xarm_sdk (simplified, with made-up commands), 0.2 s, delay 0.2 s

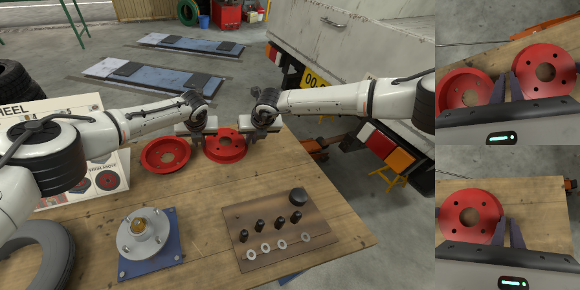R 639 -222 846, 40 -4 -91, -10 -99 0, 12. L 658 -30 846, 40 -4 -92, -10 -100 0, 12. Base. Camera 149 -13 1362, 68 -11 -72, -16 -99 0
right.set_servo_cartesian([638.5, -222.2, 846.4, 180.0, -23.9, -6.0])
right.set_gripper_position(80)
left.set_servo_cartesian([658.5, -29.6, 846.2, 179.9, -23.8, -5.6])
left.set_gripper_position(81)
base.move(0.0, 0.0, 0.0)

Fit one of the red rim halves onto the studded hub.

right.set_servo_cartesian([639.4, -213.6, 841.1, 179.9, -24.0, -6.0])
left.set_servo_cartesian([657.0, -38.7, 841.1, 179.9, -23.8, -5.6])
base.move(0.0, 0.1, 0.0)
